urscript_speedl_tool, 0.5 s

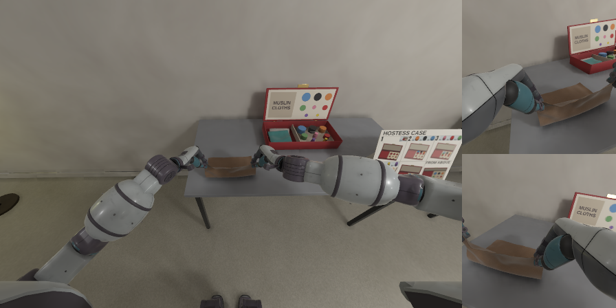R 116 604 485, -43 88 20, 0 -22 98, 0, tips 20 46 154, 27 61 154, 9 56 78. L -132 606 480, 44 88 19, 2 20 -98, 0, tips 21 -49 155, 25 -65 155, 9 -56 79. Base. Head 0 48. Camera 733, 0 74 67, 100 0 0

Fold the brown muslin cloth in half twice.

speedl(in_tool([-0.009, 0.076, 0.019, 0.34, 0.00, 0.16]), a=5) # right
rq_move(254) # right
set_thumb([0.000, 0.000, 0.000]) # right
set_index([0.000, 0.000, 0.000]) # right
set_middle([0.000, 0.000, 0.000]) # right
speedl(in_tool([-0.006, -0.078, 0.017, -0.33, 0.00, -0.16]), a=5) # left
rq_move(254) # left
set_thumb([0.000, 0.001, 0.001]) # left
set_index([0.000, 0.000, 0.000]) # left
set_middle([0.000, 0.000, 0.000]) # left
set_base([0.000, 0.000, 0.000])
set_head([0.00, 0.00])
